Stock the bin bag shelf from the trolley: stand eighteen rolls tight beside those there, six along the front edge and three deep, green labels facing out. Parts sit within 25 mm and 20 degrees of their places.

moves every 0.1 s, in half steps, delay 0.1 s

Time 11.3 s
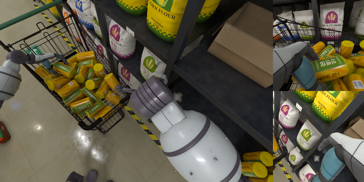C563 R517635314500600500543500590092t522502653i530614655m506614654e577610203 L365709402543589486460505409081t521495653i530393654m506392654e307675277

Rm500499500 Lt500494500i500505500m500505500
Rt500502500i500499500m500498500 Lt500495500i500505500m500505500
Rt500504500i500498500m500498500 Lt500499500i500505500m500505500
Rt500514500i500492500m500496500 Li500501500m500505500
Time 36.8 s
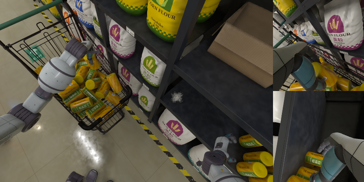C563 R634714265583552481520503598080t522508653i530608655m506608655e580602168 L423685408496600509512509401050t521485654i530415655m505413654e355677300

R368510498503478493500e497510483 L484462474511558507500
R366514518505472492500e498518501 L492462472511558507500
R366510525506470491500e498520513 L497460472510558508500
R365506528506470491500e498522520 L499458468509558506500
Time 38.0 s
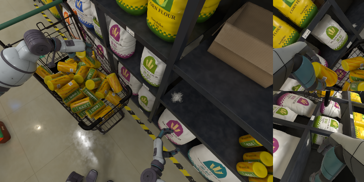C563 R551710279585534539461492592080t522508653i530608655m506608655e578614177 L426659387505594533409518463050t521485654i530415655m505413654e312656304

R378476546506468487500e487542533 L540458450505558509500
R381474546506468487500e488536542 L548460448503558510500
R383468550506466487500e489524556 L556456445502558508500
R384468551506466487500e489520563 L558462449501552509500
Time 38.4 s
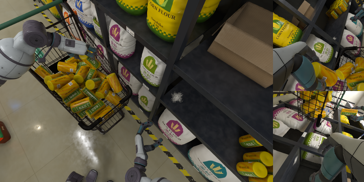C563 R521703291575523562438493578080t522508653i530608655m506608655e575624189 L436649375514593533401511510050t521485654i530415655m505413654e317648314

R385464553506468487500e486516567 L552468455500544507500
R389460556506468487500e484510570 L543474462500536504500
R391456556508468486500e484504575 L530480472500526504500
R391454556507468484500e484500578 L517488485499514503500
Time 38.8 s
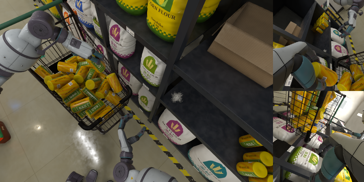C563 R499696301563514577423496564080t522508653i530608655m506608655e572626200 L445643367518594530408506538050t521485654i530415655m505413654e325645320

R393450560505468485500e483494580
R398446564505468485500e483484580
R404440565505468485500e481474581
R410434568507470484500e481462584
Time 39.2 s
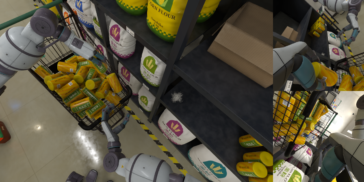C563 R475685314544504590410503544080t522508653i530608655m506608655e568626217 L447642365519594528410505543050t521485654i530415655m505413654e328645322

R414432571506472487500e477454586
R423430577505476490500e475450585 Lt501476496i500516495m501506498
R434428584502484492500e472448582
R450434584500492496500e472452573
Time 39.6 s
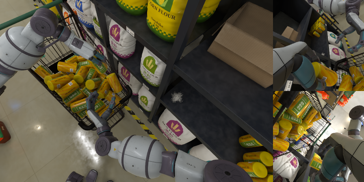C563 R454668332524495597404511525080t522508653i530608655m506608655e561614240 L447642365519594528410505543050t521484653i530415655m506413654e328644322

R465438577e474456562
R477452563500498500500e479464546
R483464545e485474533
R491478524e491484517
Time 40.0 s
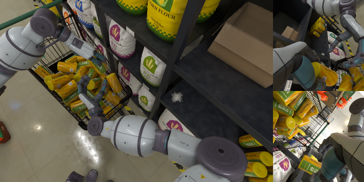C563 R446657347522495597403513522080t522508653i530608655m506608655e556607251 L447642365519594528410505543050t521484653i530415654m506413654e328644322

Re497496507
hold
hold
R507504512497494499500
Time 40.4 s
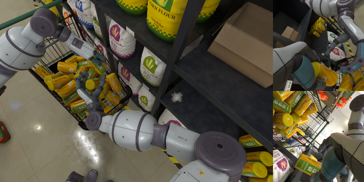C563 R445655349522495598403513522080t522508653i530608655m506608655e556606252 L447642365519594528410505543050t521484653i530415654m506413654e328645322

R514510524492486498500t500501500i500499500m500499500
R519510540491482496500e513470490
R518508550492484498500e505474497
R514506554495490499500e495486508
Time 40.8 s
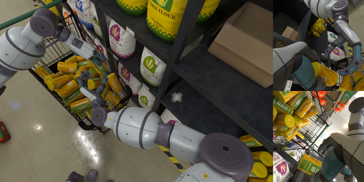C563 R447657353514499599402515514079t522508653i529608655m506608655e558602250 L447642365519594528410505543050t521484653i530415654m506413654e328645322

R507504554e490496515
R505502546e489502516 Lt503476497i499516496
R503500536e491502512
R501498518e495500508
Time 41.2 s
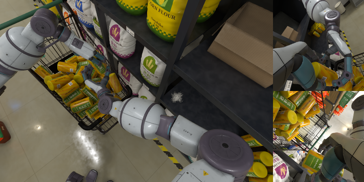C563 R449658366509501600402516509078t522509653i529607655m506607655e555601253 L447642365519594528410505543050t521484653i530415655m506413654e328644322

Re499500503
hold
hold
Rt500502500i500498500m500498500
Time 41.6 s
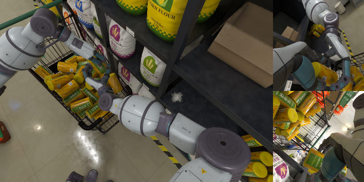C563 R449658367509501600402516509078t522509653i529607655m506607655e555601253 L447642365519594528410505543050t521484653i530415655m506413654e328645322

Rt500505500i500495500m500495500
Ri500495500m500495500
R500500500t500505500i500495500m500495500
Rt500504500i500495500m500495500
